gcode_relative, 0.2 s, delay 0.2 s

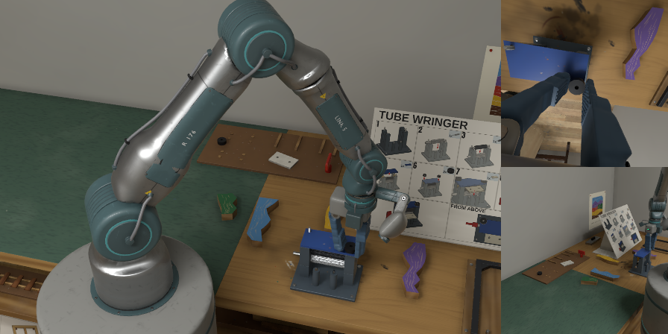R 400 -313 123, 1 0 -100, 13 -99 0, 25. Base. Camera -662 -733 1238, 66 43 -62, 52 -85 -3

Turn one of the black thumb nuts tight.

G91 G1 X-1.2 Y0.8 Z-0.1 A0.0 B-0.1 C-7.8 S13.6
